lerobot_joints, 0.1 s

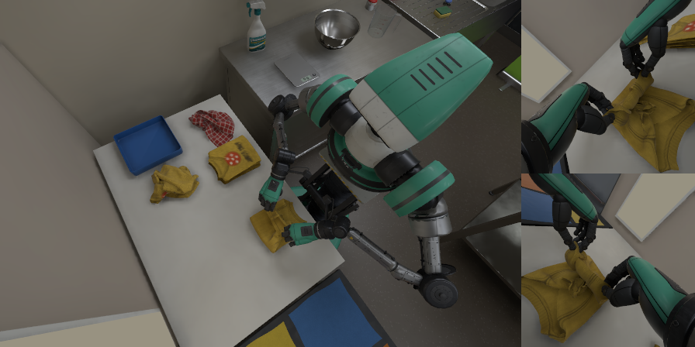R joints 11 44 -34 141 24 -68 31, 365 -57 927, 11 18 -98, 86 47 19, 0, tips 17 45 122, 19 60 126, 5 56 125, -13 50 122, -27 52 110. L joints 35 61 -58 142 25 -59 53, 367 68 927, 12 -18 -98, -88 45 -18, 1, tips 16 -43 122, 21 -59 126, 5 -58 125, -12 -52 121, -28 -53 109. Torso joints 292. Base. Camera 629 162 1916, -28 -34 -90, -83 55 5
{"right_j1.pos": 10.7, "right_j2.pos": 43.6, "right_j3.pos": -33.8, "right_j4.pos": 141.0, "right_j5.pos": 24.4, "right_j6.pos": -67.6, "right_j7.pos": 31.1, "right_grip.pos": 0, "right_thumb_x.pos": 17.0, "right_thumb_y.pos": 45.0, "right_thumb_z.pos": 121.5, "right_index_x.pos": 18.6, "right_index_y.pos": 60.2, "right_index_z.pos": 126.2, "right_middle_x.pos": 4.8, "right_middle_y.pos": 55.6, "right_middle_z.pos": 125.5, "right_ring_x.pos": -12.6, "right_ring_y.pos": 49.9, "right_ring_z.pos": 121.9, "right_little_x.pos": -27.4, "right_little_y.pos": 52.0, "right_little_z.pos": 109.6, "left_j1.pos": 35.4, "left_j2.pos": 61.0, "left_j3.pos": -58.2, "left_j4.pos": 141.6, "left_j5.pos": 24.8, "left_j6.pos": -58.8, "left_j7.pos": 53.1, "left_grip.pos": 1, "left_thumb_x.pos": 16.4, "left_thumb_y.pos": -43.0, "left_thumb_z.pos": 121.6, "left_index_x.pos": 20.8, "left_index_y.pos": -59.3, "left_index_z.pos": 125.6, "left_middle_x.pos": 4.7, "left_middle_y.pos": -58.1, "left_middle_z.pos": 125.2, "left_ring_x.pos": -12.5, "left_ring_y.pos": -52.1, "left_ring_z.pos": 121.3, "left_little_x.pos": -28.0, "left_little_y.pos": -53.4, "left_little_z.pos": 109.2, "t1.pos": 291.7, "forward.pos": 0.0, "left.pos": 0.0, "turn_left.pos": 0.0}

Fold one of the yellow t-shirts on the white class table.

{"right_j1.pos": 4.8, "right_j2.pos": 45.4, "right_j3.pos": -34.4, "right_j4.pos": 142.7, "right_j5.pos": 19.1, "right_j6.pos": -63.2, "right_j7.pos": 32.4, "right_grip.pos": 0, "right_thumb_x.pos": 19.5, "right_thumb_y.pos": 67.1, "right_thumb_z.pos": 110.2, "right_index_x.pos": 19.6, "right_index_y.pos": 39.2, "right_index_z.pos": 117.2, "right_middle_x.pos": 5.0, "right_middle_y.pos": 46.7, "right_middle_z.pos": 121.1, "right_ring_x.pos": -12.6, "right_ring_y.pos": 49.8, "right_ring_z.pos": 122.0, "right_little_x.pos": -27.4, "right_little_y.pos": 52.0, "right_little_z.pos": 109.6, "left_j1.pos": 30.6, "left_j2.pos": 62.5, "left_j3.pos": -59.7, "left_j4.pos": 143.3, "left_j5.pos": 17.0, "left_j6.pos": -56.7, "left_j7.pos": 55.9, "left_grip.pos": 0, "left_thumb_x.pos": 18.7, "left_thumb_y.pos": -66.5, "left_thumb_z.pos": 109.7, "left_index_x.pos": 19.8, "left_index_y.pos": -40.1, "left_index_z.pos": 117.6, "left_middle_x.pos": 4.9, "left_middle_y.pos": -48.7, "left_middle_z.pos": 120.8, "left_ring_x.pos": -12.5, "left_ring_y.pos": -51.8, "left_ring_z.pos": 121.2, "left_little_x.pos": -27.9, "left_little_y.pos": -53.3, "left_little_z.pos": 109.2, "t1.pos": 291.7, "forward.pos": 0.0, "left.pos": 0.0, "turn_left.pos": 0.0}
